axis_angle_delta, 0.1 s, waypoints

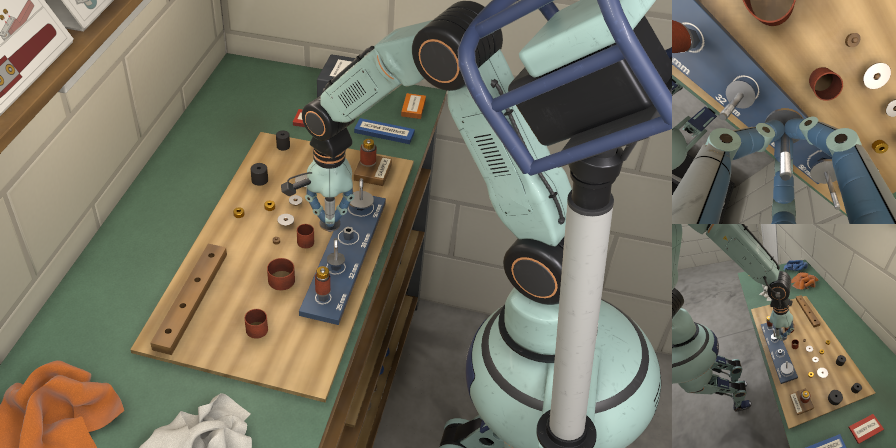R 400 -170 114, 0 0 -100, 29 -96 0, 3, tips 0 -8 146, 9 5 146, -9 5 146. Base. Camera 47 1005 1268, 20 -69 -69, -96 -28 0

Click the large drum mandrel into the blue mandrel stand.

position: -4.0 -5.3 0.4; rotation: -0.30 0.95 -0.05 0.6; gripper: 0.0; thumb: 0.0 0.5 -0.3; index: -0.9 -0.5 -0.5; middle: 0.9 -0.5 -0.5
base: 0.0 0.0 0.0
